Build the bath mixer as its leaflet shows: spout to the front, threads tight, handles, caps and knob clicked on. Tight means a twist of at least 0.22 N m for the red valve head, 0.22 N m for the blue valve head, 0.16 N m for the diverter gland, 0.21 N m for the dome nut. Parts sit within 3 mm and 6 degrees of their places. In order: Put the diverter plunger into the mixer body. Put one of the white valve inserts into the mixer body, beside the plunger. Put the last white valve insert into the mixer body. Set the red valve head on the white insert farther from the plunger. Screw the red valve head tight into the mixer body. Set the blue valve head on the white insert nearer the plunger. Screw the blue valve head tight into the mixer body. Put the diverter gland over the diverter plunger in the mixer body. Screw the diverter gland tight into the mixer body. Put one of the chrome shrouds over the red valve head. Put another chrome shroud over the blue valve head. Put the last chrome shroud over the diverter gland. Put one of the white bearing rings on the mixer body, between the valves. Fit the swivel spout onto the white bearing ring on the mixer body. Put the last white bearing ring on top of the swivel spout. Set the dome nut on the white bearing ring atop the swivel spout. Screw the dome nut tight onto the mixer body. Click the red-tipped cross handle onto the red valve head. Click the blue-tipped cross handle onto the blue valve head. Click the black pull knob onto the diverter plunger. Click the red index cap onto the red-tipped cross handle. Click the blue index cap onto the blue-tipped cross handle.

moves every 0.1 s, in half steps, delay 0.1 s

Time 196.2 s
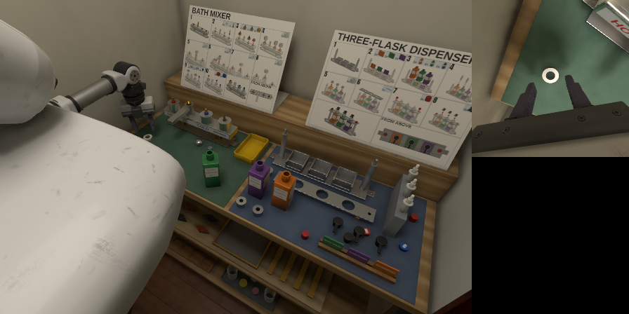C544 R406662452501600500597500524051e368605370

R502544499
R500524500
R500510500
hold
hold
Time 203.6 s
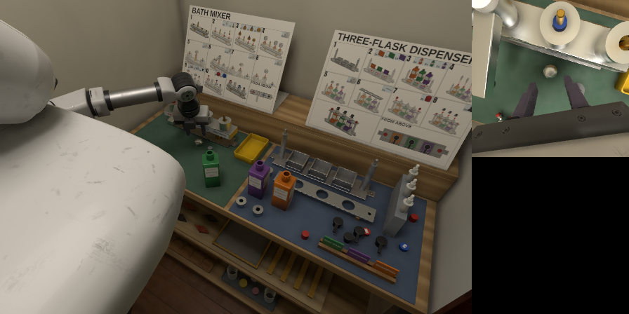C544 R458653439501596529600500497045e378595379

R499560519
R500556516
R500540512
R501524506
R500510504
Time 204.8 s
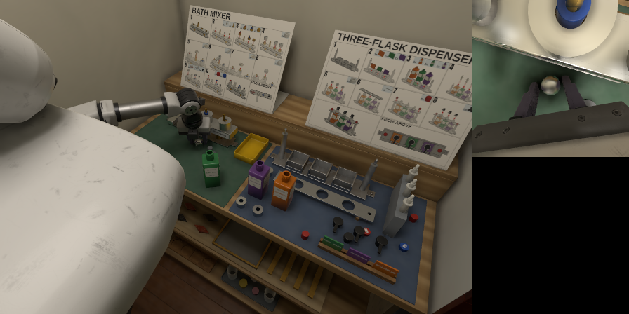C544 R458667444501596529600500497031e379603382

hold
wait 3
R500490496
R500478493
R500460488
R500448484
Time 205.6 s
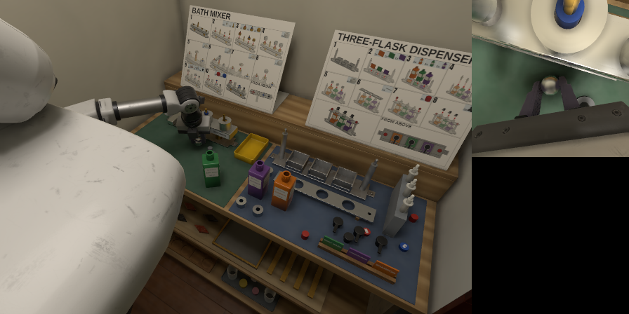C544 R458663442501596529600500497031e379601382

R499444482
R498446485
R499452491
R500456500500498500500
R496440516500486500500
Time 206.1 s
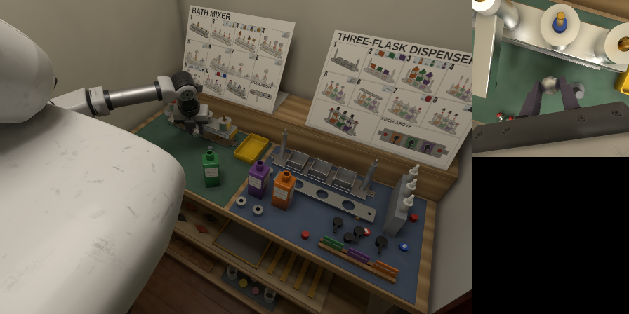C544 R458649439501596529600500498031e378594379

R491416533500468500500
R483406554500444500500
R476412574500426500500
R474434590500412500500
R472462591501410502500
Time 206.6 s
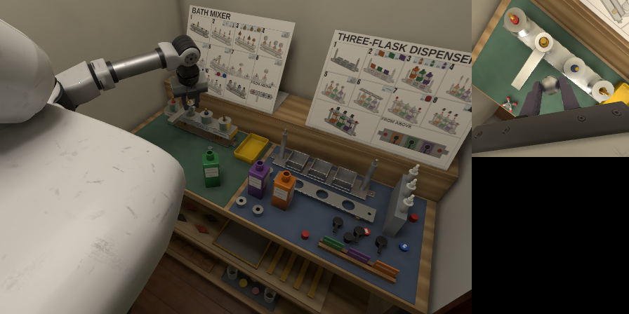C544 R453628455486596524587500549031e391581385

R476490577503422501500
R481510558503442501500
R488522535503464501500
R496526516501484502500
R499518505
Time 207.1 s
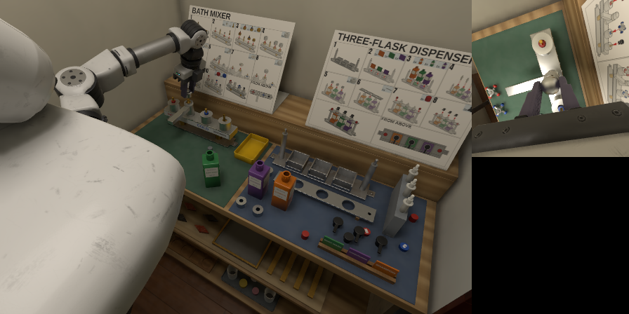C544 R449629468476596517556500583031e402581391

hold
hold
hold
R500504500
R497506499
R497510499
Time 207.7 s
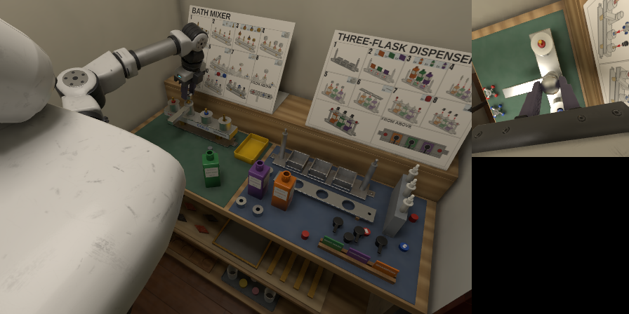C544 R449631468476596516556500583031e402582392

R500510500
R500510500
R500510500
R500510500e497512502
R500510500
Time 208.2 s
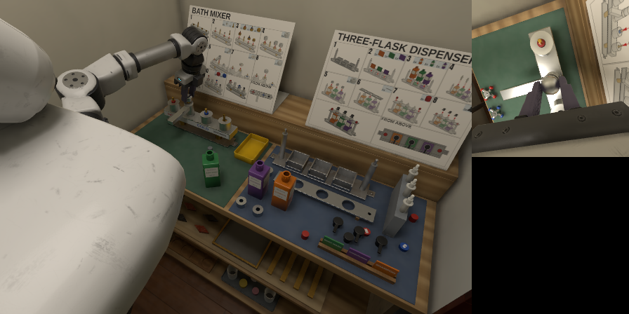C544 R448634468476596516556500583031e402584392

R500508500
hold
hold
R500502500500522500500
R500502500500546500500
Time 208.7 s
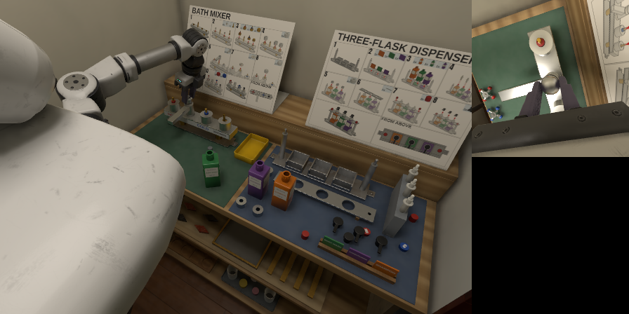C544 R448635468477596518560500580031e401585392

R500502500500556500500
R500502500500556500500
R500502500500558500500
R500502500500558500500
R500502500500558500500
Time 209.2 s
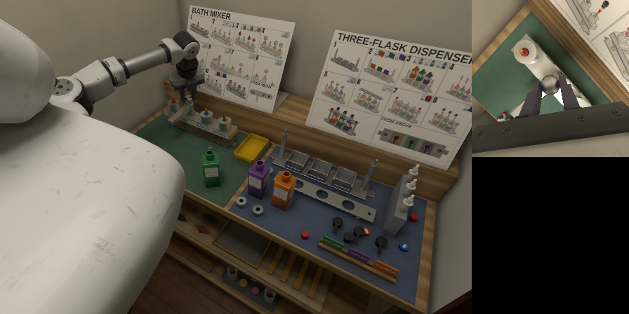C544 R449635468489596527592500539031e393586388

R500502500500554500510
R499502498500534500509
hold
hold
hold
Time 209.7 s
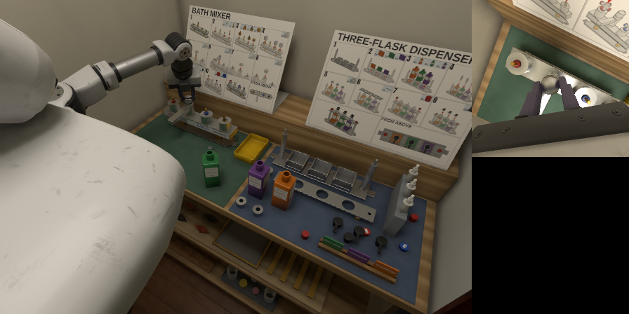C544 R449635468496596529599500514033e389588386

R500500500
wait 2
R500500500492500498500
R500502500485500497500
R502502499477500497500
R502502499473500497500
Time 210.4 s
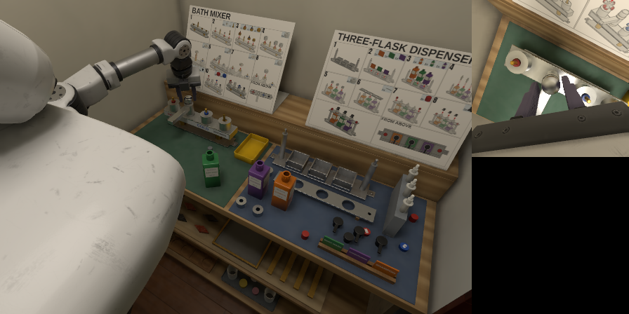C544 R449635468497598522599500515040e392589389

R502502499473500497500
R500502500476492495500
R500500500483452494500
R500500500491410496500
R500500500496388498500
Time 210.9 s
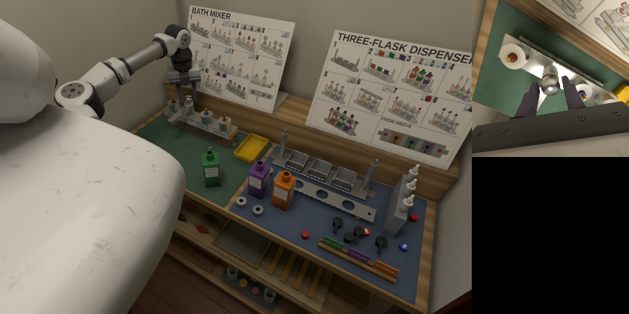C544 R449636468500600502596499528040e399590393

R500500500497384499500
R498500501499382498500
R500500500500382500500
R498500501500382500500
R501498502500384500500
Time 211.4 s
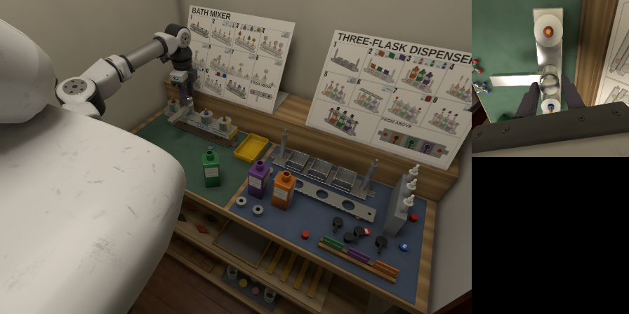C544 R449636468500600500513500599040e400587392

R500500500500384500500
R500500500500382500500
R500500500500382500500
R500500500499382498500
R498500501502384499500
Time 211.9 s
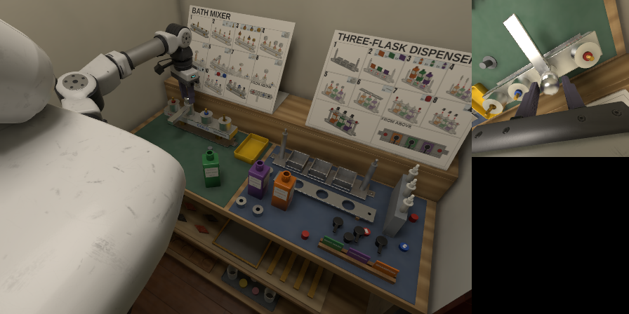C544 R449636468499600500419500559040e401583392

R498500501500384500500
R499500498500382500500
R500500500499382498500
R500500500500382500500e501496497
R500500500500384500500e498506501
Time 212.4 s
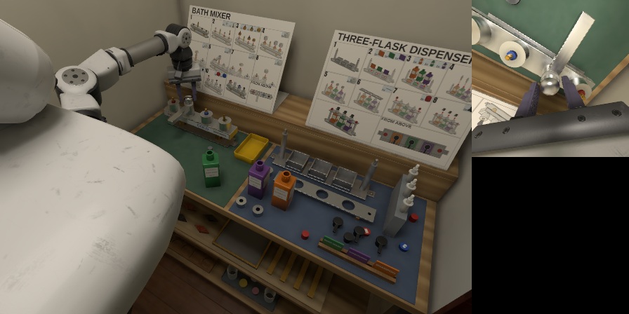C544 R449636468500600500410500457040e402580391

R499500498500384500500
R499500498500382500500e499498498
R500500500500382500500e498504501
R500500500499390498481
R500500500499430498500
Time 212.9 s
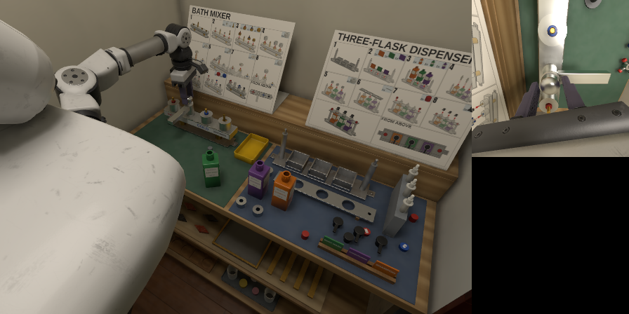C544 R449636468500600500494500400040e402580391

R500500500500474500500
R500500500
hold
hold
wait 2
R501500502500548500500
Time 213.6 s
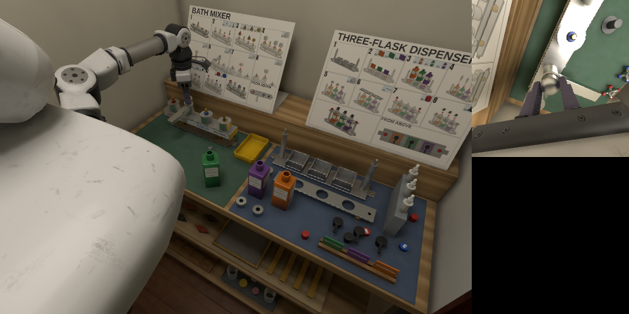C544 R449636467500600500515500401031e402580391

R501500502500596500500
R501500502501618502500
R500500500501620502500
R500500500500620500500
R500500500500620500500
